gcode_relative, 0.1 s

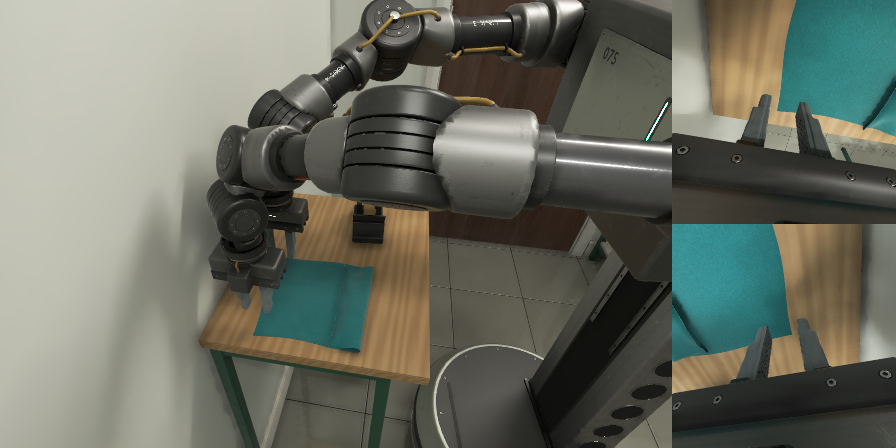R 629 -41 54, 0 0 -100, 99 -15 0, 30. L 651 94 54, 0 0 -100, -99 15 0, 29. Base. Camera 489 521 589, 4 -77 -63, -100 -5 0

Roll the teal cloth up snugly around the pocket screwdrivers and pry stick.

T1 G91 G1 X-1.1 Y-0.8 Z-9.1
T2 G91 G1 X-0.2 Y-1.1 Z-10.1
